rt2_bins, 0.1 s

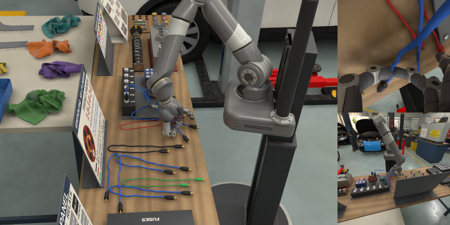R 362 82 14, -27 -16 -95, -32 -92 24, 0, tips 0 -13 158, 30 94 176, 0 8 161, -30 95 176. Base. Camera 198 1501 1171, 11 -79 -60, -99 -17 3

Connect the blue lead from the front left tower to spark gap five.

0 128 128 128 128 128 128 255 128 122 130 128 136 124 128 137 133 128 134 124 128 128 128
